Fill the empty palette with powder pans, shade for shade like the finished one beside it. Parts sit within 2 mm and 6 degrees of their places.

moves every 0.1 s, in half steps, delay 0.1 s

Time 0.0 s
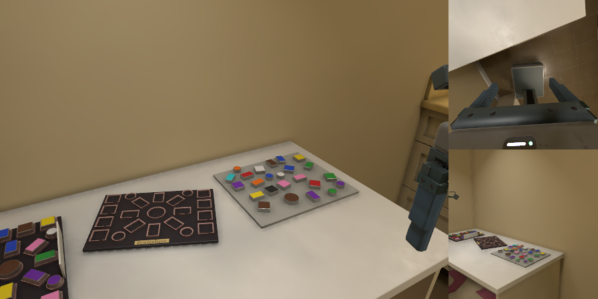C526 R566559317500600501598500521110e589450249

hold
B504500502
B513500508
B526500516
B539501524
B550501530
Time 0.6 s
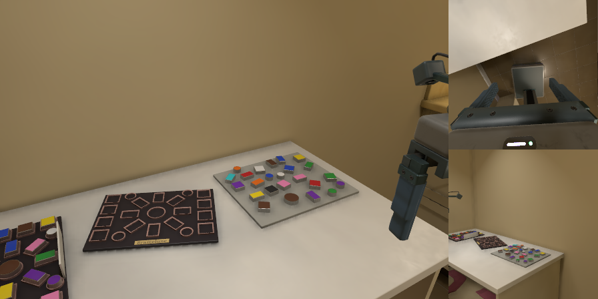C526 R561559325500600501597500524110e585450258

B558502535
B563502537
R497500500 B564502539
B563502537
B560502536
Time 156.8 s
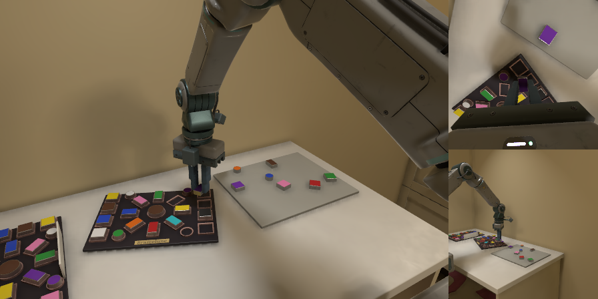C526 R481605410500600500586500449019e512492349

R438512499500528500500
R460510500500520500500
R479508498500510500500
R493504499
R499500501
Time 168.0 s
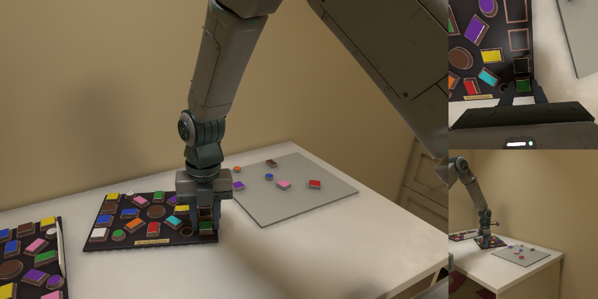C526 R490612385500600500600500509035e518481344

hold
hold
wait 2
R500484500
R501470501
R507466516500498500500
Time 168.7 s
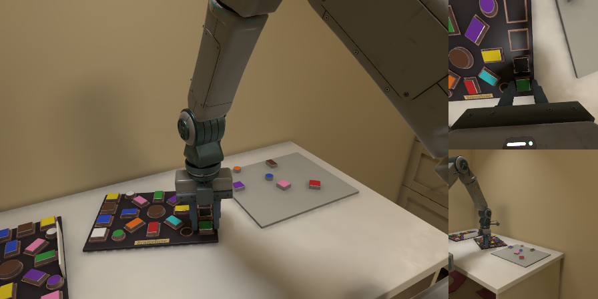C526 R490610385500600500600500509035e520479342

R512474535500494500493
R519486562500492500500
R525496577500492500500
R527500588500492500500
R529500592501492501500
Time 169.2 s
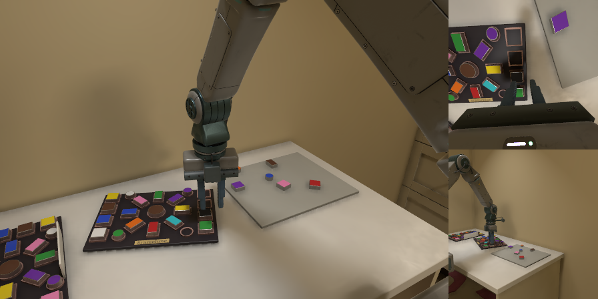C526 R494605398500600500599500515028e525482350

R531500595501490501500
R531502595500490500500
R530502594500492500500
R530502594500492500500
R530504594501492501500
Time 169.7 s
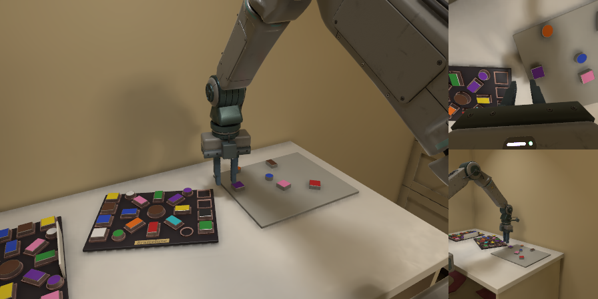C526 R503605423500600500597500523028e531492363

R529508592501492501500
R525512579501492501500
R521512561500492500500
R512510538
R507508521
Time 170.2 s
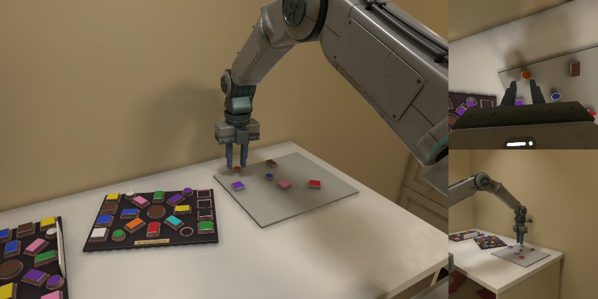C526 R509608444500600499595500530028e535506373

R503504509503498500500
hold
R500498500500500500500
R500500500
hold
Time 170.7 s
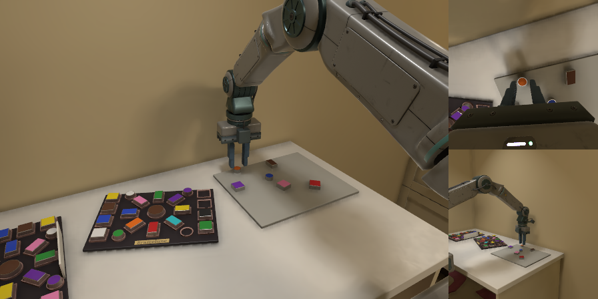C526 R510608445500600500595500531028e535507374

hold
hold
R499510501
R496518501
R496520501
R499514501
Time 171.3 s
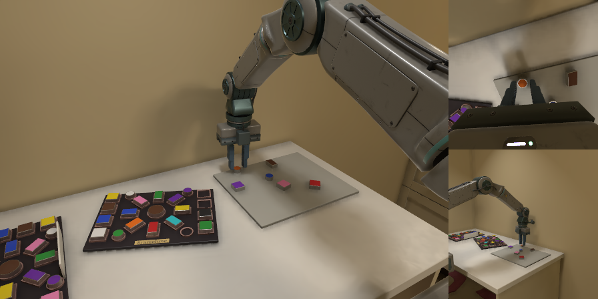C526 R509611446500600500595500531028e535509374

hold
R501502499
R501500499500500500487
R500500500
hold
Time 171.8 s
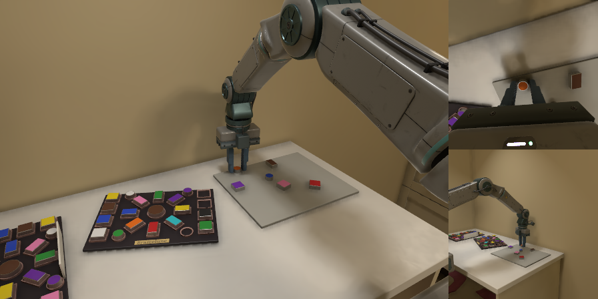C526 R509612446500600500595500531028e535509375

hold
hold
hold
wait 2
R500482500
R499466496500498500500
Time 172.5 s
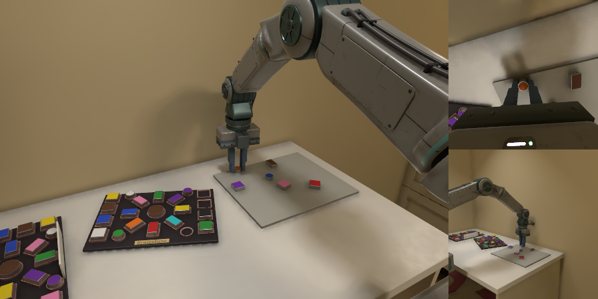C526 R509612446500600500595500531021e535509374

R492462480500492500500
R482470462500484500500
R471480439500476500500
R463490419500472500500
R457496405500470500500
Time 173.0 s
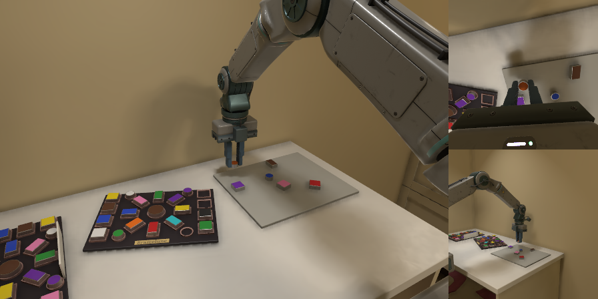C526 R505604436500600500590500544021e533497367

R457498402500470500500
R456500400500470500500
R456500400500470500500
R456500400499470499500
R456500400497470500500
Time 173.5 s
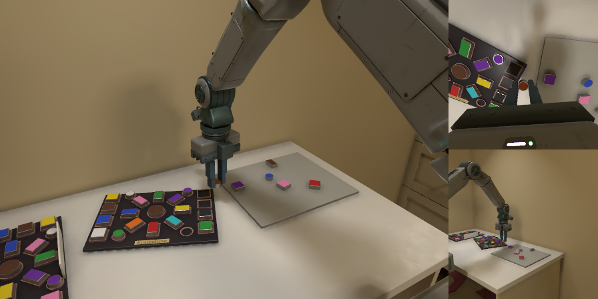C526 R493604410500600501575500567021e528485356

R456502403500470500500
R457506405500472500500
R463508416500474500500
R472512435499476501500
R482510459499484501500
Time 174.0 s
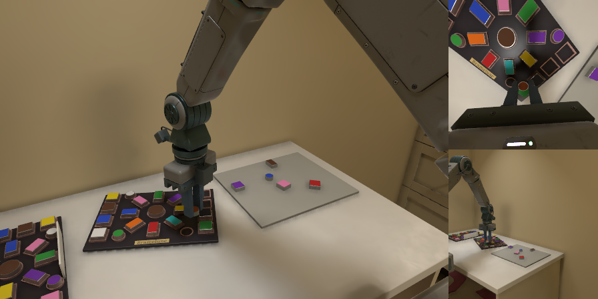C526 R482606386500600500555500584021e523480347

R490506479500492500500
R494504491
hold
hold
hold
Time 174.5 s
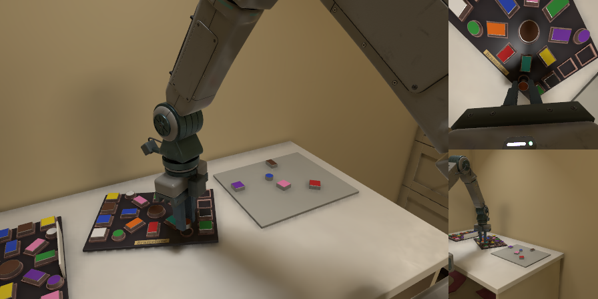C526 R480607382500600500550500587021e522480346

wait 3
R500510500
R500522500
R500524500
R500516500
R500512500
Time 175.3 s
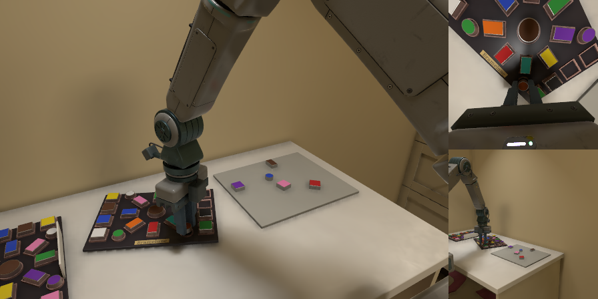C526 R480611382500600500550500587021e520483347

R500510500
hold
hold
R500502500500500500510
R500502500500500500508
